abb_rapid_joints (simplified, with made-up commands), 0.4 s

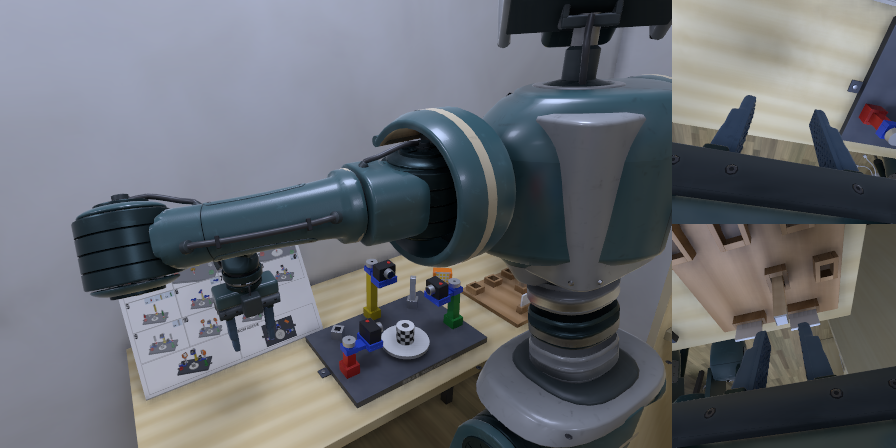R joints 88 68 -122 105 -86 75 34, 308 -359 130, -38 1 -93, 0 -100 -1, 30. L joints 91 82 -118 117 77 -67 37, 341 380 162, 0 0 -100, -3 -100 0, 56. Torso joints 476. Base. Camera -294 522 662, 81 -43 -40, -49 -87 -6
T_ROB_R: MoveAbsJ [87.9,67.7,-121.9,105.0,-85.7,75.2,34.4], v10, fine, tool0;
T_ROB_R: g_MoveTo 29.8;
T_ROB_L: MoveAbsJ [91.3,81.6,-117.7,117.1,77.3,-66.6,36.5], v10, fine, tool0;
T_ROB_L: g_MoveTo 56.2;
Set_torso [476.5];
Set_base [0.0,0.0,0.0];

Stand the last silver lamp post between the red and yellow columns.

T_ROB_R: MoveAbsJ [87.5,67.5,-122.0,104.6,-85.8,74.8,34.4], v10, fine, tool0;
Set_base [0.1,-0.1,0.0];
